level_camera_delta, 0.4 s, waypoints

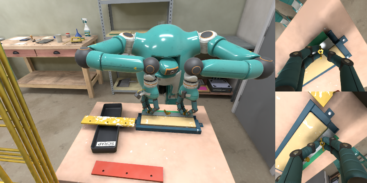R 43 474 573, -1 100 1, -62 -1 79, 7, tips 0 -12 146, 12 11 147, -12 14 146. L 210 475 554, 0 100 1, 61 1 -79, 7, tips 0 14 146, 12 -12 146, -12 -9 147. Base. Camera 525, -2 53 85, 100 4 0

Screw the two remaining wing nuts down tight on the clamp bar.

R496480505500500500529t500484500i500516500m500513500 L500501500500500500528t500514500i500486501m500483500
